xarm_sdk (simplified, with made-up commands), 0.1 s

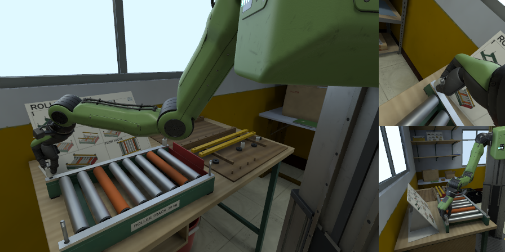R 594 -308 101, 0 0 -100, 91 -41 0, 5, tips 16 32 124, 16 60 126, 7 45 63, -10 43 56. Base. Camera 207 236 445, -6 -94 -34, -100 5 4
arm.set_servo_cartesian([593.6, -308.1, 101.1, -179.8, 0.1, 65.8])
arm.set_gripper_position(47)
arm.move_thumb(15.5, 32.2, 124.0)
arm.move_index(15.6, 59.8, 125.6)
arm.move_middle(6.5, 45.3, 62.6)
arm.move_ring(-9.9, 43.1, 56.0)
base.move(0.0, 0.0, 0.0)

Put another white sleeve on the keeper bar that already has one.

arm.set_servo_cartesian([593.6, -308.2, 93.7, -179.9, 0.0, 66.0])
arm.set_gripper_position(0)
arm.move_thumb(16.5, 37.7, 123.0)
arm.move_index(16.6, 52.8, 123.6)
arm.move_middle(6.5, 44.8, 63.5)
arm.move_ring(-9.9, 43.2, 56.1)
